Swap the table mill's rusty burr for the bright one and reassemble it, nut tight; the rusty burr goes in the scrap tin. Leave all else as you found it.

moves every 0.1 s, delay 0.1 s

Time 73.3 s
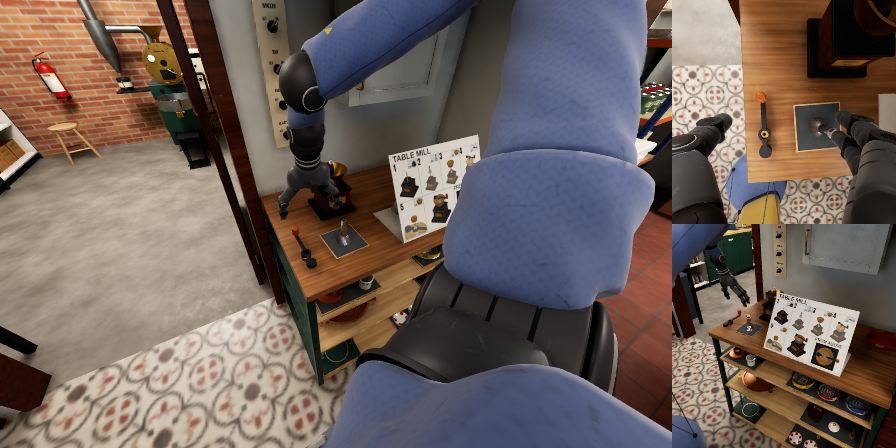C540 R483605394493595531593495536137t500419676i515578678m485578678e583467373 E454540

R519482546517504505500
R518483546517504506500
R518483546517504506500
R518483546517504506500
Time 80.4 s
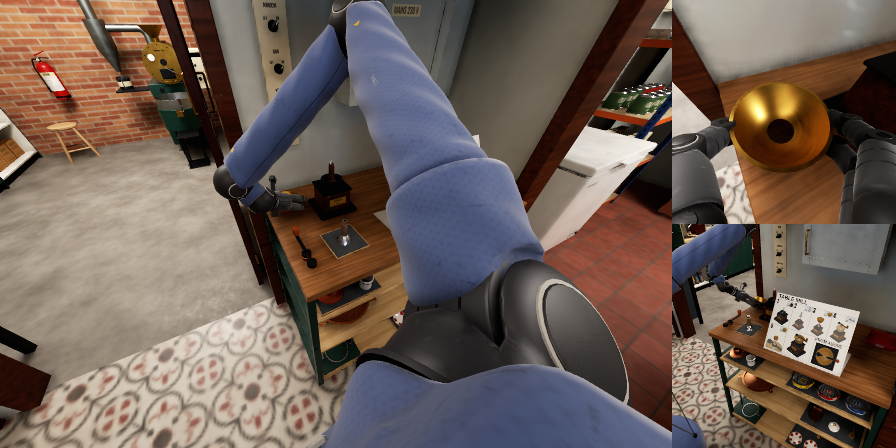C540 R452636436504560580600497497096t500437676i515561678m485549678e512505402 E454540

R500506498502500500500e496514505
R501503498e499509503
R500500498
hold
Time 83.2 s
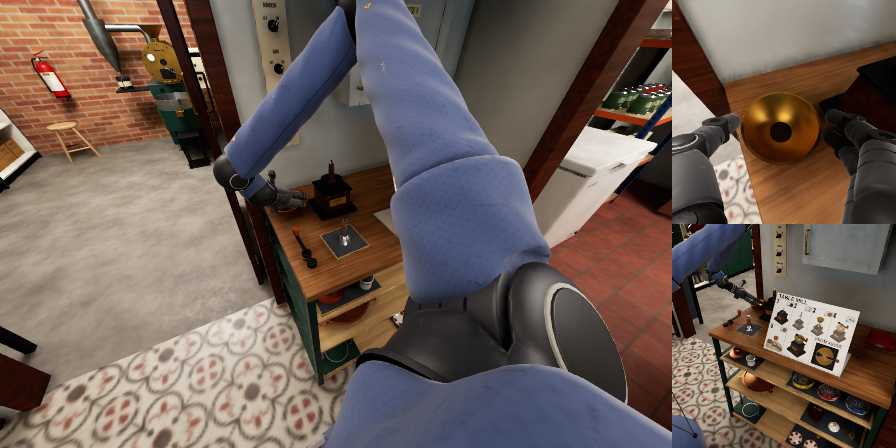C540 R452628433500566575600499501107t500431677i515560678m485561678e523490397 E454540

R510462488497498500500i500487500m500488500
R517461481498497500500i500488500m500488500
R524463476499495500500i500488500m500488500
R531465477499495500500i500488500m500488500e559491493
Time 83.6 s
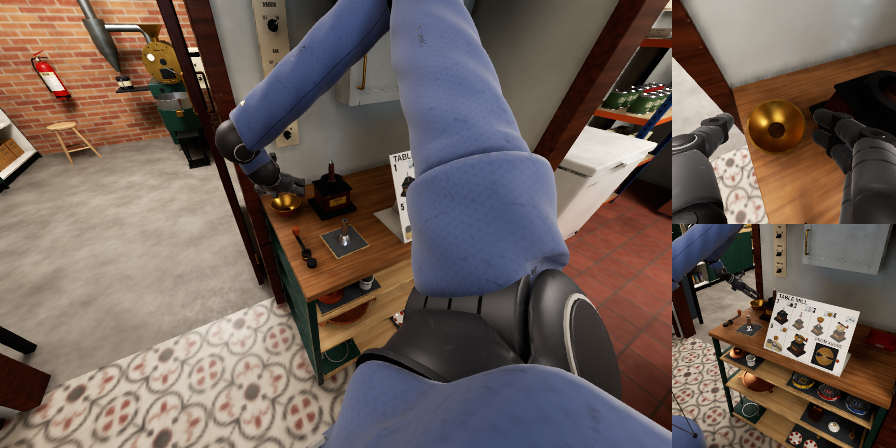C540 R456614428497569572600500504104t500421677i515546678m485549678e536482393 E454540

R535467482498495500500i500488500m500488500e567499493
R538473494498496500500t500504500i500500501m500498500e575509494
R540478503499496499500t500523500i500496499m500496499e580521495
R539483510499496499500t500517500i500496500m500495500e580531495
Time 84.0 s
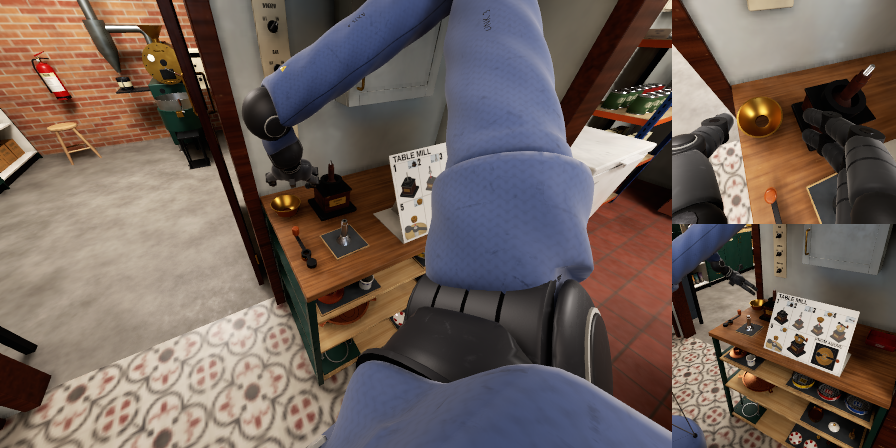C540 R473599423490570570599501513090t500424677i515535678m485537678e573483389 E454540

R536487513499496500500t500518500m500495500e576538494
R534489514499497500500t500514500m500496501e571545494
R532489513500497499500t500512500m500498500e563551495
R531490513500497499500t500511500e560555493
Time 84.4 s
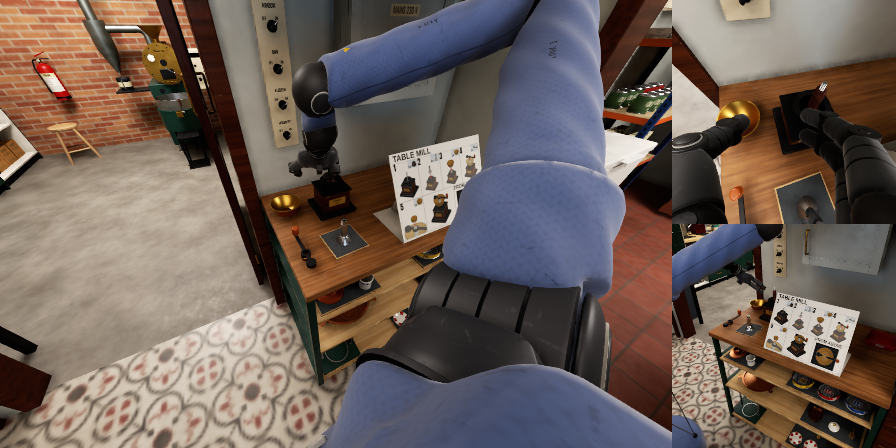C540 R488594429486572568598501519061t500448677i515531678m485532678e603501386 E454540

R527491511500497500500t500512500e550549490
R522492508500498500500t500512500e537535489
R513494504t500512500e522520493
Rt500511497i500491498m500491498e510511497
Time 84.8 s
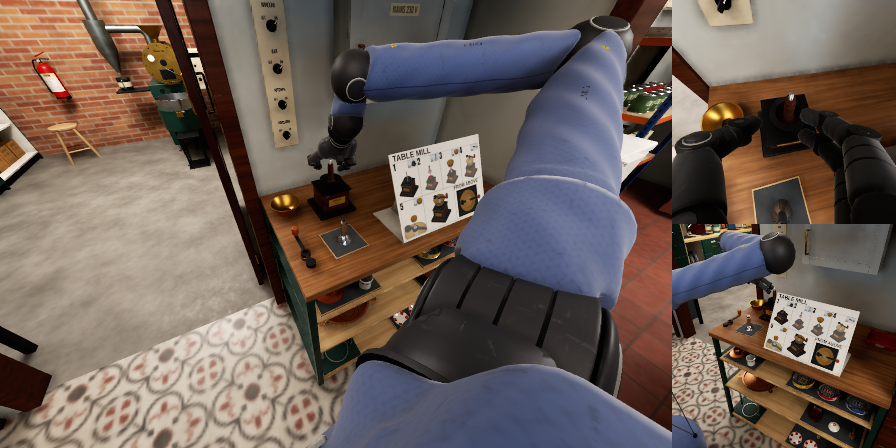C540 R499590434483572567597501523046t500462677i515531678m485531678e619515382 E454540

R499498499501500499500t500504499i500500501m500499500
Rt500501500i500502500
R501499499500500500500m500504501
Ri500502500
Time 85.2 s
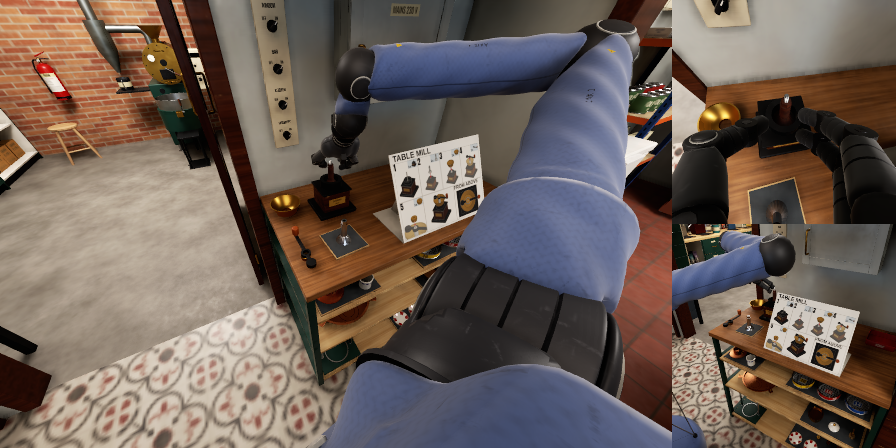C540 R499590434484572568597500524038t500468676i515529678m485528678e619514382 E454540

hold
R499497498
hold
R499501501e503503499
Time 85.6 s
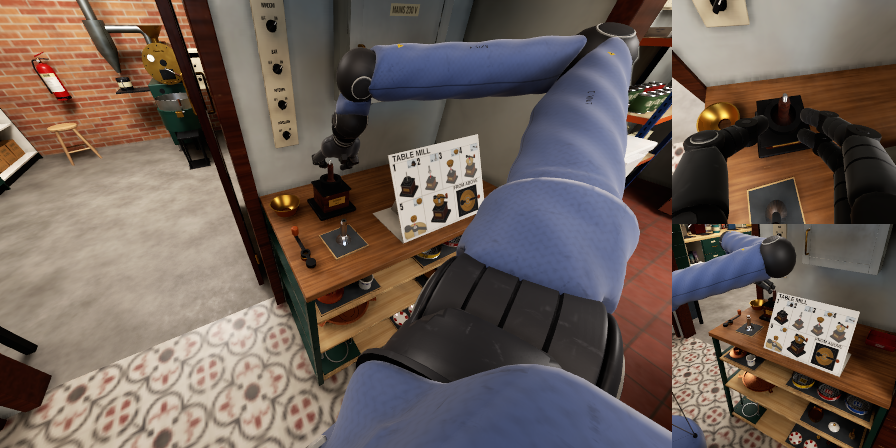C540 R499590434484572567597500523040t500468676i515531678m485530678e619514382 E454540

R498506506e502498498
R497512512e500492497
R497516516e498492498
R496517517e499504503
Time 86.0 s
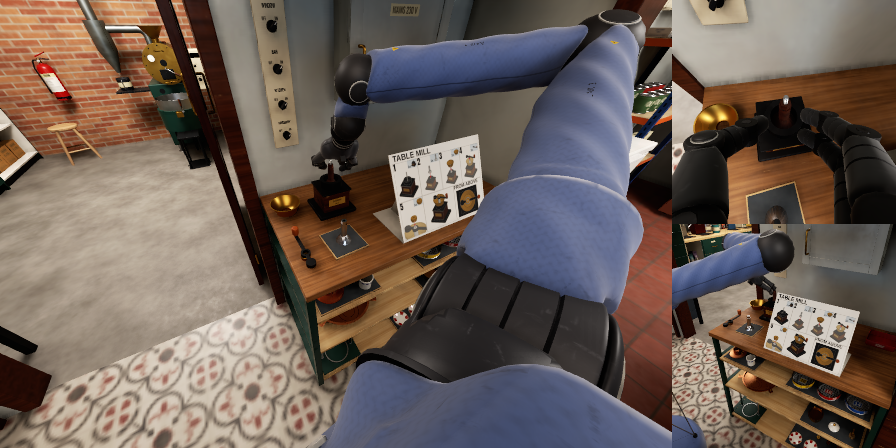C540 R498595439484572567597500523040t500468676i515531678m485530678e616507381 E454540

R497517516e501514506
R498516513e502517506
R498511510
R498505505
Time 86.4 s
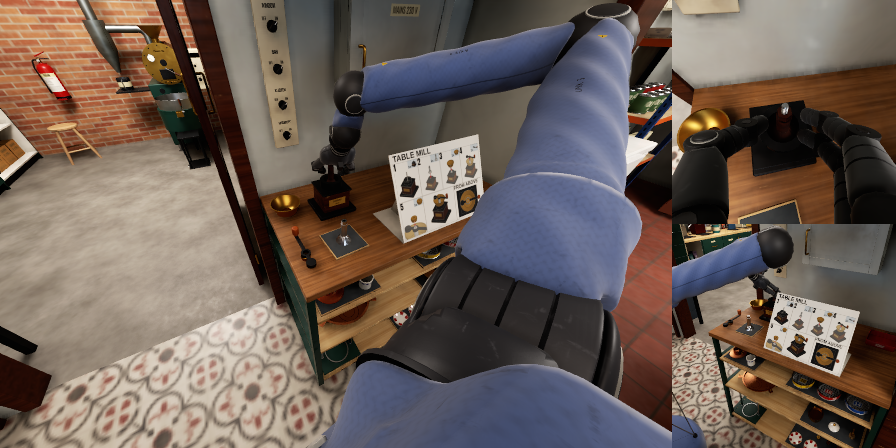C540 R497603445484572567597500523040t500468676i515531678m485530678e615510383 E454540

R499500501
hold
hold
hold
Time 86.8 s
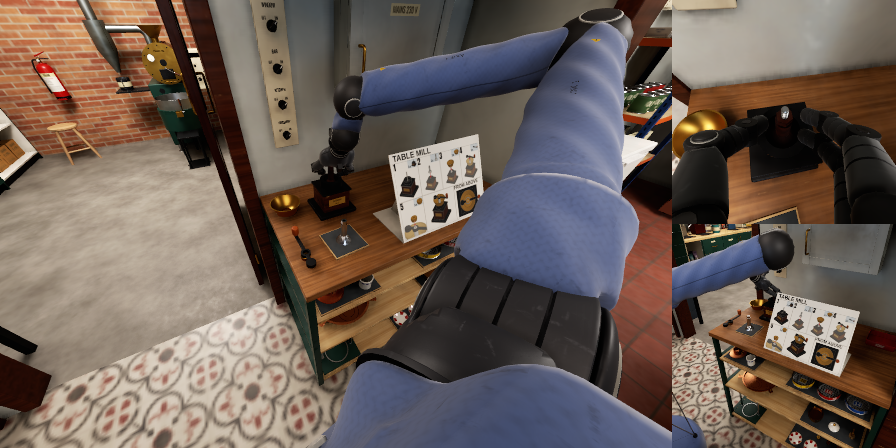C540 R497604447484572567597500523040t500468676i515531678m485530678e615510383 E454540

hold
hold
R499498498
R498498498
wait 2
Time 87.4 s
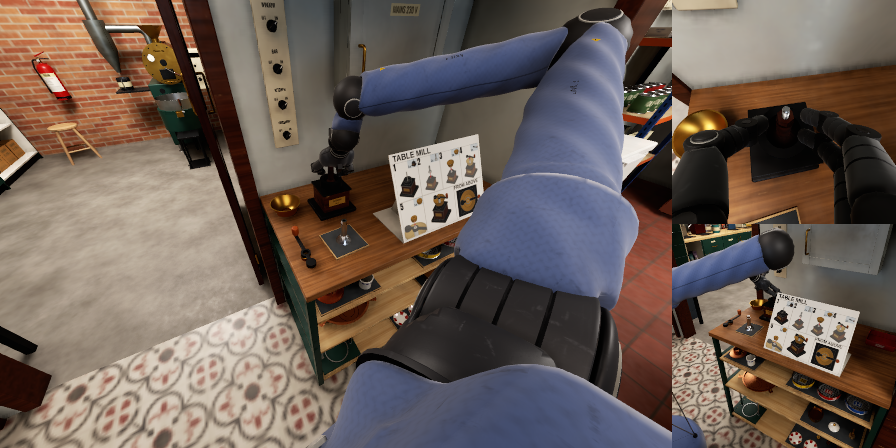C540 R496604447484572567597500523040t500468676i515531678m485530678e614510383 E454540

Ri500499500m500499500
R501499498t500509500i500491500m500491500
R501499497t500511500i500488500m500488500
Rt500511500i500488500m500488500
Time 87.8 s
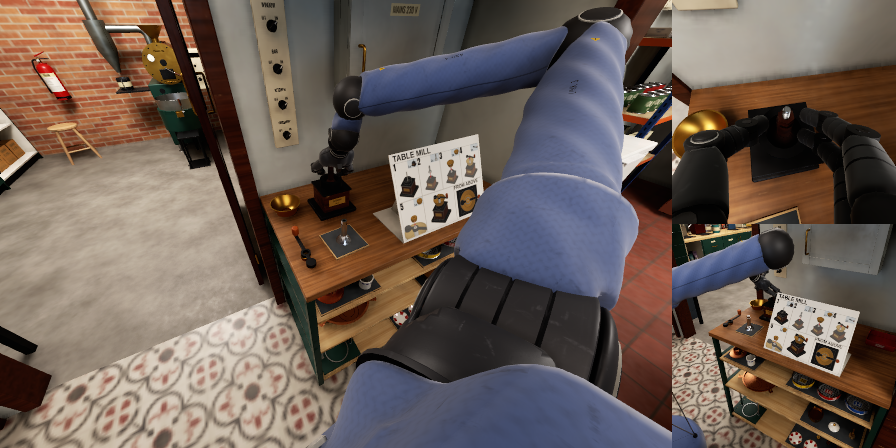C540 R497604447484572567597500523031t500473676i515526678m485526678e615510383 E454540

Rt500508500m500493500
Rt500503499i500498499m500498499
Rt500506497i500496498m500497498
Rt500510495i500492496m500494497
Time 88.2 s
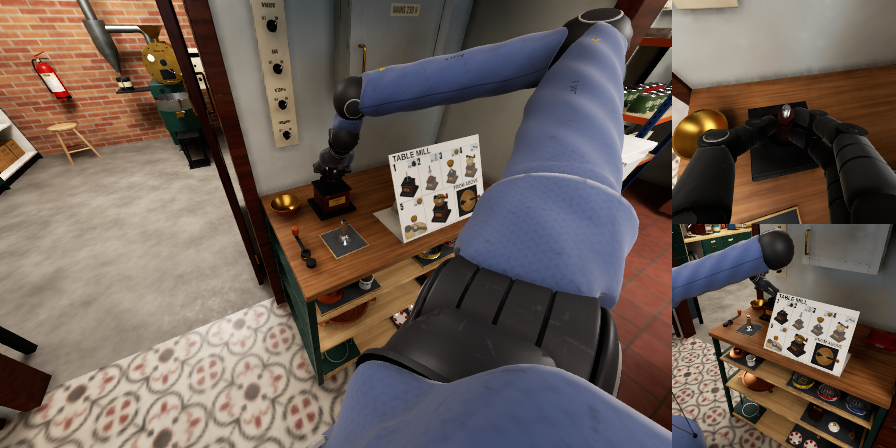C540 R497604446484572567597500523016t500480676i515519678m485517678e615510383 E454540

Rt500509496i500492497
Rt500510497i500491497m500495499
Rt500509497
hold
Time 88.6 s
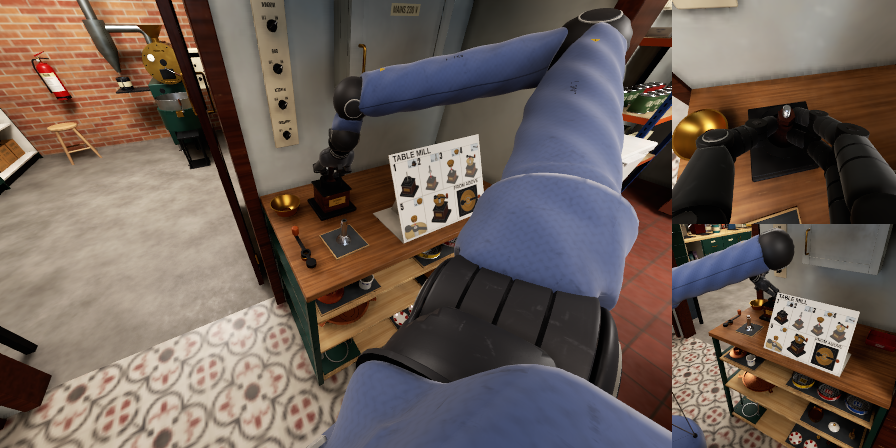C540 R497604446484572567597500523012t500481675i515518677m485514676e615510383 E454540

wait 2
R501497498
R501495498
R500493498
R500487498
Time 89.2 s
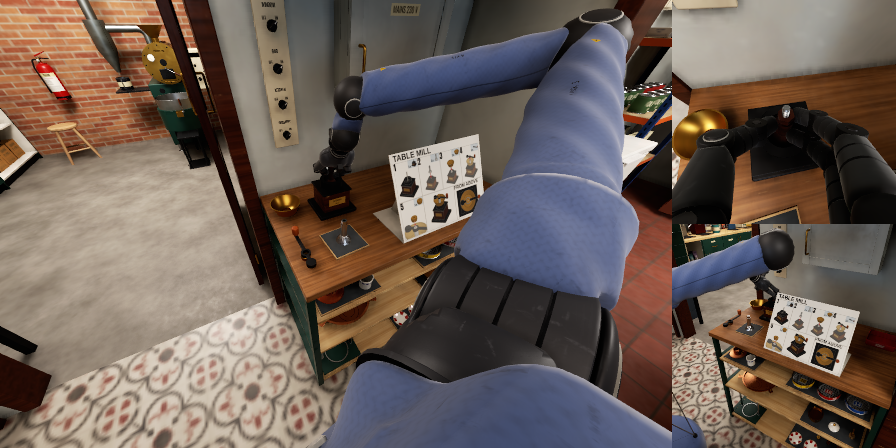C540 R497604446484572567597500524012t500481676i515518678m485514677e615510383 E454540

R500480498
R500472498
R501465498
R501461498
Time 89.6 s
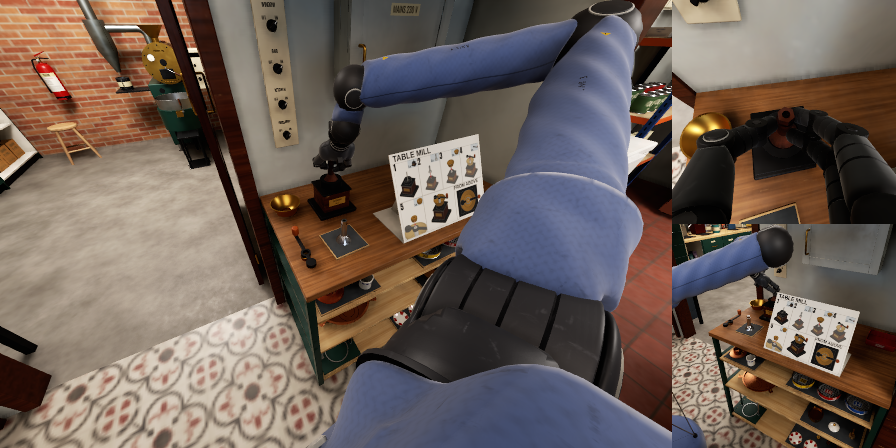C540 R497595446483572567597500524012t500481676i515518678m485514677e616506380 E454540

R500462498e501474486
R500462498e500471484
R501461498e504483487
R511469504500501500500e512495488
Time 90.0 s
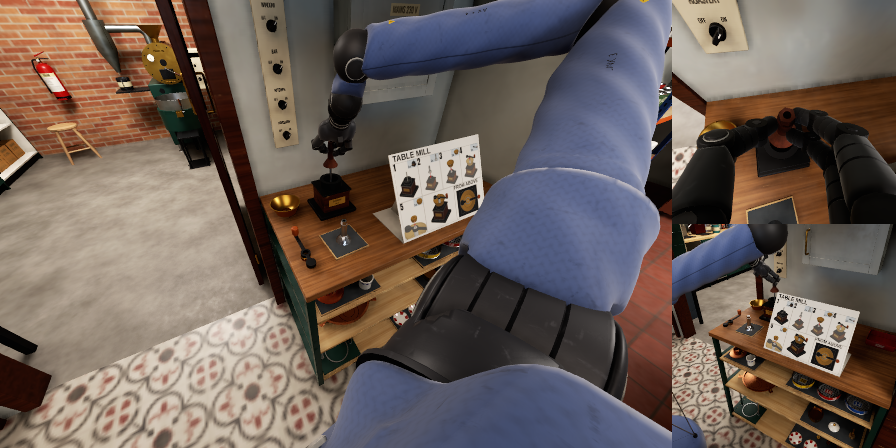C540 R497579446484572567597500524012t500481676i515518678m485514677e616494374 E454540

R521478513499502501500e516494483
R532493519499504501500e522509487
R539505522499505500500
R541513524499505500500
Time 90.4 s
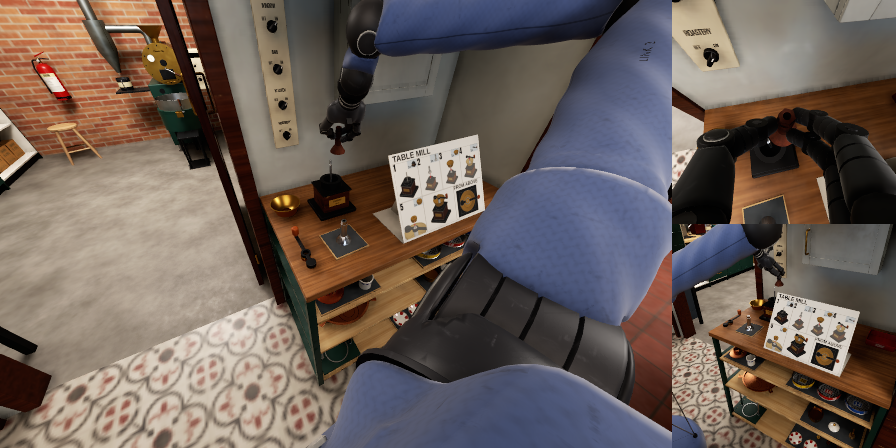C540 R508573453486573567598501519012t500481676i515518678m485514677e625498369 E454540

R541514525499506500500e525534497
R540513524499506500500e517510489
R541511524499506500500e514501486
R542510524499505500500e515508489
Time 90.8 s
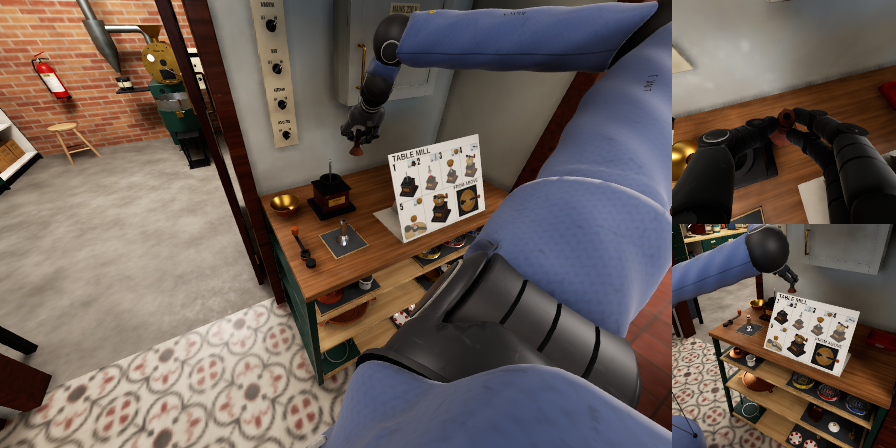C540 R523579463490575566599503513012t500481676i515518678m485514677e631504366 E454540

R542512524499505500500e514514493
R543512525498506500500e511510494
R542512525498506500500
R541511524499505500500t500510497i500490497m500495498
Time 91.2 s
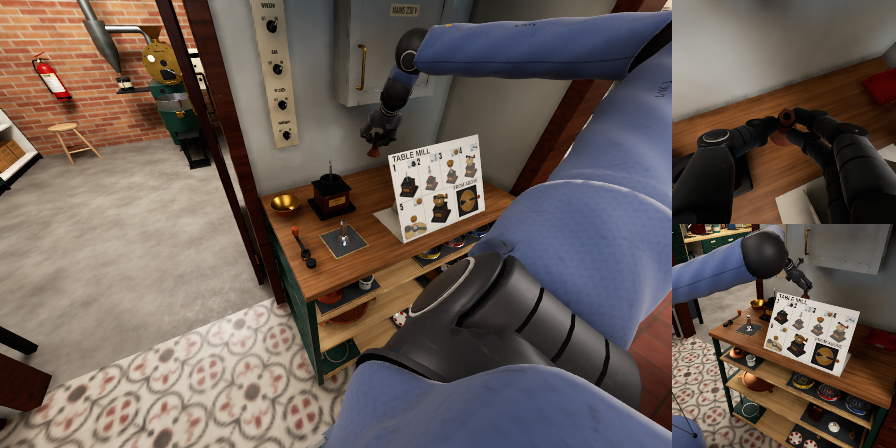C540 R542585476495577564600503505012t500482676i515518678m485514677e637508362 E454540

R541511524499505500500
R542511524499506499500
R542511524499506499500
R542511524499506500500
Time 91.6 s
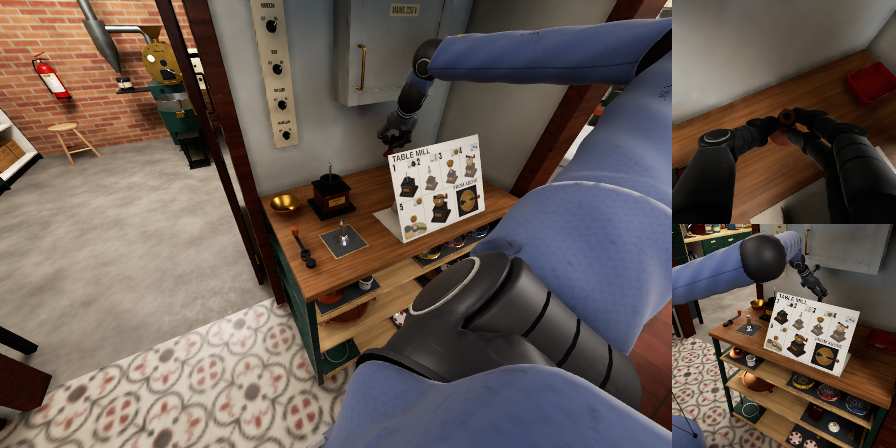C540 R563593489500579562600503496012t500482676i515518678m485514677e639509360 E454540

R542510525499505500500
R541511524499505500500e499513508
R541511524499506500500e498515510
R541512525499506499500e496515512
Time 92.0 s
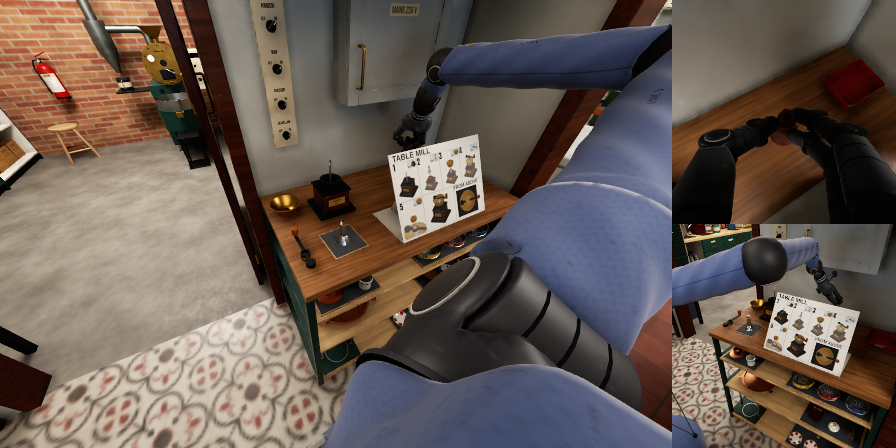C540 R581598501505580559599504488012t500482676i515518678m485514677e639512362 E454540

R541511525499505499500e495515513
R541511524498505500500e495517513
R542511524498505500500e493519516
R541511524499506499500e492523518
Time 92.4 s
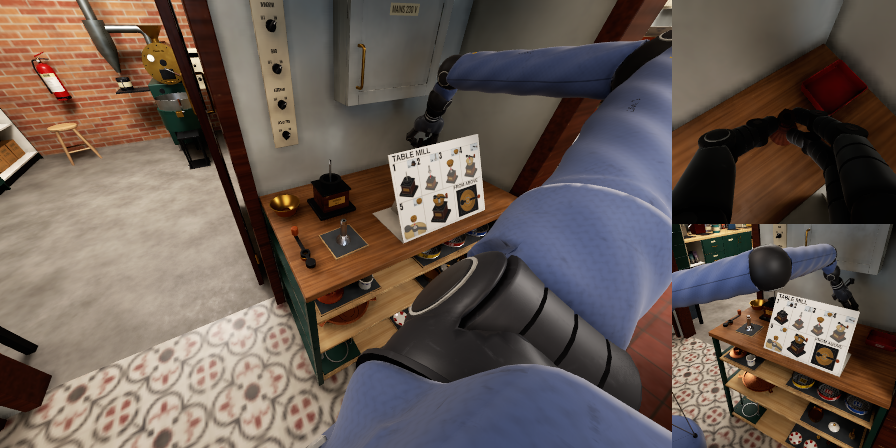C540 R600605512509582556598503480012t500482676i515518678m485514677e637518366 E454540

R541511524499506499500
R541512524499505499500
R539510523499505499500
R530507517499504499500
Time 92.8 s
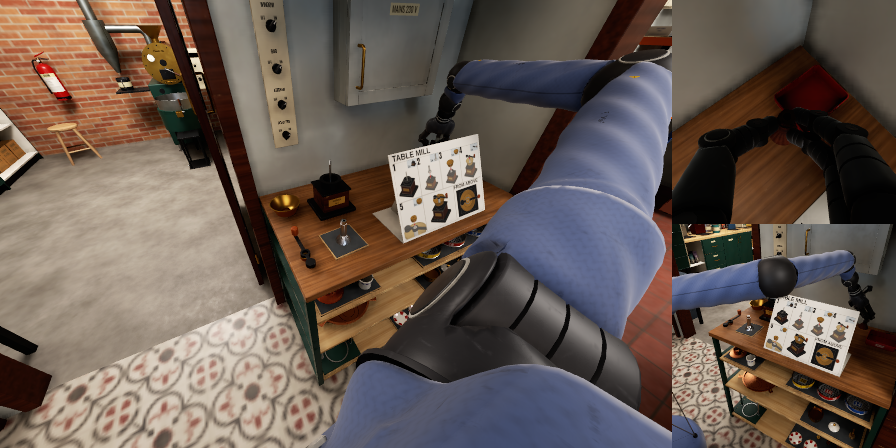C540 R618611524514584553596502472012t500482676i515518678m485514677e633527374 E454540

R520505510500503499500
R515502507500502499500
R514501506500502499500
R515502506500502500500
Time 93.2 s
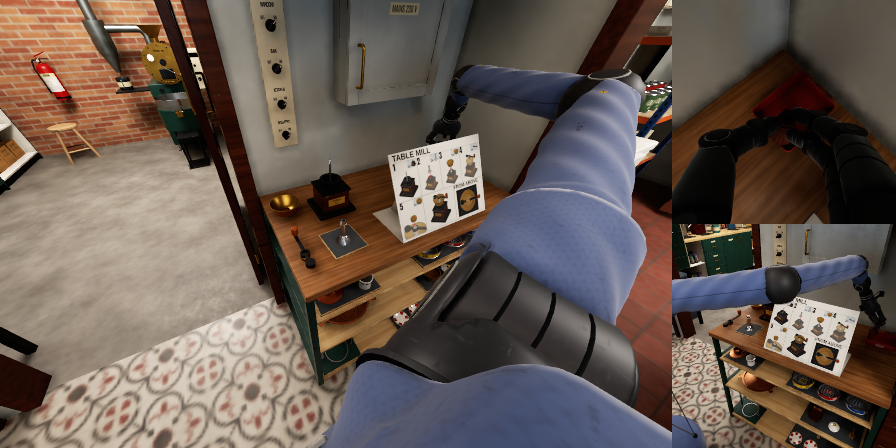C540 R627614530516585551595501469012t500482676i515518678m485514677e629532378 E454540

R514503505500502500500e490514511
R513502504500502499500
R511500502
R505497500
